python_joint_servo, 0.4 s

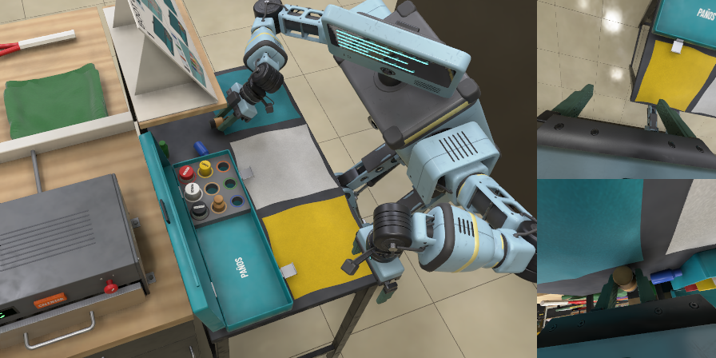R joints 100 56 -73 133 35 -84 75, 536 -231 25, 71 -1 -71, 2 100 0, 30. L joints 25 114 29 106 119 -101 27, 406 439 229, 0 0 -100, 0 -100 0, 110. Torso joints 305. Base. Camera 819 783 1278, -23 -51 -83, -94 35 5
right.servo_j([1.746, 0.985, -1.275, 2.315, 0.614, -1.463, 1.301])
right.gripper.move(0.030)
left.servo_j([0.444, 1.991, 0.510, 1.847, 2.076, -1.767, 0.466])
left.gripper.move(0.110)
torso.move(0.305)
base.move(0.000, 0.000, 0.000)

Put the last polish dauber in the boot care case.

right.servo_j([1.771, 0.972, -1.253, 2.322, 0.650, -1.496, 1.295])
right.gripper.move(0.023)
